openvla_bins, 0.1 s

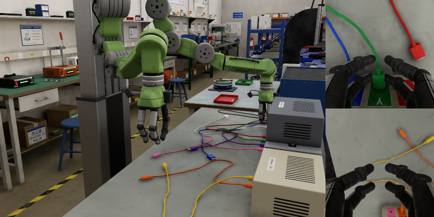R -24 80 866, 1 97 25, 41 -23 88, 18, tips 18 -17 147, 18 17 147, -18 17 147, -18 -17 147. L 512 54 1505, 5 98 20, 48 -20 85, 14, tips 18 15 147, 18 -15 147, -18 -17 146, -18 14 145. Base. Camera 487, -2 -97 -25

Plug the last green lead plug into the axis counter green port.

128 128 128 128 128 128 36 128 128 128 128 128 128 128 128 128 128 128 128 128 128 128 128 128 128 29 128 128 128 128 128 128 128 128 128 128 128 128 128 128 128
